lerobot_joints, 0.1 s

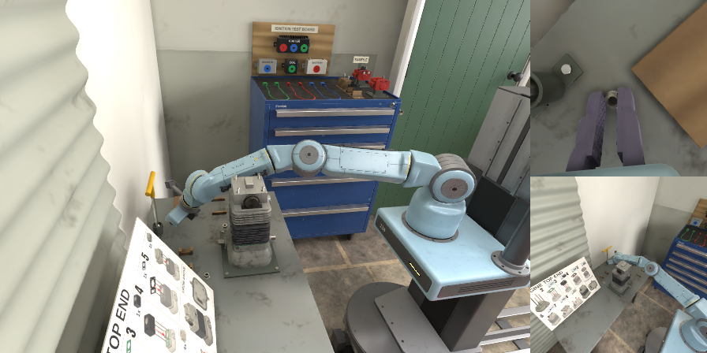R joints 22 84 42 35 121 -50 62, 854 -204 17, 49 -29 -82, -52 -86 0, 12. Torso joints 439. Camera 746 663 691, -18 -84 -51, -98 18 5
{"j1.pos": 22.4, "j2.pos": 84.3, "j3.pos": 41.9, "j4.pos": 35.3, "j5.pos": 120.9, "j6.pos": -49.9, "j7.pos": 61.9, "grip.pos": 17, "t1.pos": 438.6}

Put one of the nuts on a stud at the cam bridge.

{"j1.pos": 22.4, "j2.pos": 84.1, "j3.pos": 41.8, "j4.pos": 35.7, "j5.pos": 120.7, "j6.pos": -49.7, "j7.pos": 62.3, "grip.pos": 0, "t1.pos": 438.6}
